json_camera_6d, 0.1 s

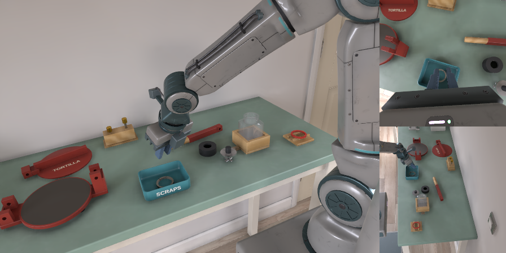R -73 69 705, -24 62 74, 74 -37 55, 18. Camera 494, -8 -87 -48
{"arm": {"position": [-0.073, 0.069, 0.705], "rotation": [-0.623, -0.687, 0.374, 0.744, -0.373, 0.554], "gripper": 0.018}}

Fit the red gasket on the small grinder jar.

{"arm": {"position": [-0.043, 0.027, 0.731], "rotation": [-0.539, -0.722, 0.433, 0.819, -0.330, 0.470], "gripper": 0.018}}
